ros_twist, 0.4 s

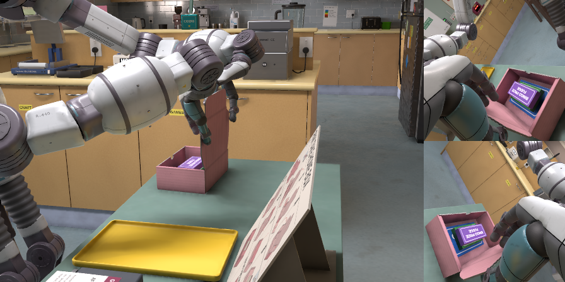R 623 -81 953, 19 26 -95, -41 90 16, 50, tips 21 22 153, 30 93 155, 6 93 154. L 658 128 953, 11 -34 -94, 63 75 -20, 50, tips 21 -23 153, 30 -93 155, 6 -93 155. Base. Camera 820 -1329 1269, -13 96 -26, 99 13 -2

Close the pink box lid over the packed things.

right_twist: {linear: {x: -0.015, y: 0.006, z: 0.006}, angular: {x: 0.19, y: -0.04, z: -0.53}}
right_gripper: {position: 0.050}
right_thumb: {thumb_x: -0.001, thumb_y: 0.002, thumb_z: 0.000}
right_index: {index_x: 0.000, index_y: -0.003, index_z: 0.000}
right_middle: {middle_x: 0.000, middle_y: 0.000, middle_z: 0.000}
left_twist: {linear: {x: -0.019, y: -0.002, z: 0.007}, angular: {x: -0.16, y: 0.04, z: 0.49}}
left_gripper: {position: 0.043}
left_thumb: {thumb_x: 0.002, thumb_y: -0.018, thumb_z: -0.002}
left_index: {index_x: 0.000, index_y: 0.012, index_z: -0.001}
left_middle: {middle_x: 0.000, middle_y: 0.003, middle_z: 0.001}
cmd_vel: {linear: {x: 0.000, y: 0.000}, angular: {z: 0.000}}
